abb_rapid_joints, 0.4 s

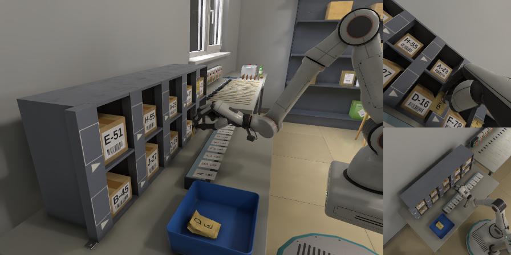R joints -5 20 135 17 -80 25, 706 109 136, 81 15 -56, 55 11 83, 0, tips 22 63 174, 34 78 178, 9 78 177, -14 58 81, -31 58 74. Torso joints 378. Base. Camera 249 925 485, 48 -80 -36, -85 -52 1
MoveAbsJ [-5.3,19.7,134.7,16.7,-79.8,24.9], vmax, fine, tool0;
g_MoveTo 0.0;
Set_thumb [21.6,62.8,174.4];
Set_index [34.3,77.6,177.7];
Set_middle [9.3,78.3,176.9];
Set_ring [-14.0,58.4,81.4];
Set_little [-30.6,58.3,73.9];
Set_torso [377.6];
Set_base [0.0,0.0,0.0];

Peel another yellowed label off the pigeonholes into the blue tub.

MoveAbsJ [-19.9,7.2,139.7,27.7,-61.9,10.4], vmax, fine, tool0;
g_MoveTo 0.5;
Set_thumb [25.5,92.4,159.7];
Set_index [29.9,59.9,170.1];
Set_middle [7.7,62.1,168.5];
Set_ring [-14.2,60.5,79.9];
Set_little [-30.7,59.5,72.5];
